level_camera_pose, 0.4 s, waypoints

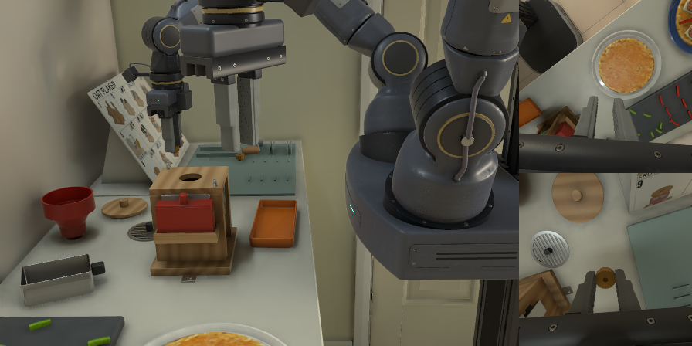R -193 319 1069, 0 100 1, 28 0 96, 24. L -28 162 562, 0 100 0, -67 0 -74, 19. Base. Camera 1304, -1 34 94, 100 4 0
R452580517500600501528500596024 L493540390500600500433500426019 B500500500

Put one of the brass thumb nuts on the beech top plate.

R452571490500600500485500599020
